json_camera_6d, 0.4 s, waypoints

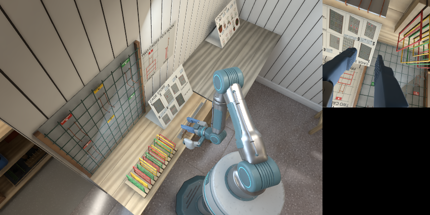R 145 120 1347, -70 -16 69, -57 70 -42, 50. Base. Camera 1467, 2 -50 -87
{"arm": {"position": [0.145, 0.120, 1.347], "rotation": [0.418, 0.695, 0.585, -0.573, 0.701, -0.424], "gripper": 0.050}, "base": [0.000, 0.000, 0.000]}

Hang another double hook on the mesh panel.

{"arm": {"position": [0.224, 0.151, 1.466], "rotation": [0.415, 0.695, 0.588, -0.570, 0.702, -0.428], "gripper": 0.050}, "base": [0.000, 0.000, 0.000]}
